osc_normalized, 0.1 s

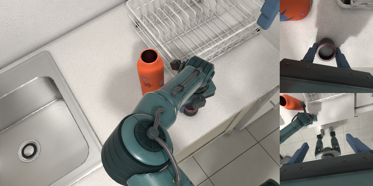R 409 -83 1340, 0 0 -100, 0 -100 0, 110. L 471 33 935, -1 1 -100, -22 -98 -1, 51. Camera 270 266 1661, 41 -15 -90, -53 -84 -10

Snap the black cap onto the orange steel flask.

[0.000, 0.000, 0.000, 0.000, 0.000, 0.000, -1.00, 0.000, 0.000, 0.084, 0.000, 0.000, 0.000, 0.11]
